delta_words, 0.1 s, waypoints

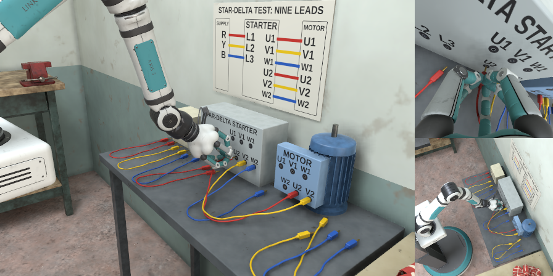R 58 417 959, 67 64 39, 29 26 -92, 6, tips 0 -11 140, 5 -3 138, 5 7 139, -3 13 140, -11 -9 141. Base. Camera 493, 0 35 94, 100 0 0

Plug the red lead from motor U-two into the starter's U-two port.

R right 6 down 5 away 1 tipaway 0 close 6t500513491i484506486m488484485r510478482l522514480 B500500500
